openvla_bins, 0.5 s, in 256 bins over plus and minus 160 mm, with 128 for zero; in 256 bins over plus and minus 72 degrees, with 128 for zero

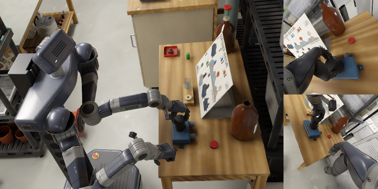R 102 288 1462, 13 67 73, 83 -48 29, 49, tips 15 14 124, 24 79 125, 6 79 125, -10 40 66, -22 39 60. L 194 129 1676, 13 67 74, -94 32 -13, 41, tips 16 -19 124, 25 -74 125, 5 -75 125, -10 -40 59, -21 -40 53. Base. Camera 1462, -13 -67 -74

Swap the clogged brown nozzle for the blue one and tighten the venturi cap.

128 128 128 128 128 128 131 128 128 128 128 128 128 128 128 128 128 128 128 128 128 128 128 128 128 138 180 187 69 127 128 128 128 128 128 128 128 128 127 127 126 128 127 126 128 128 128
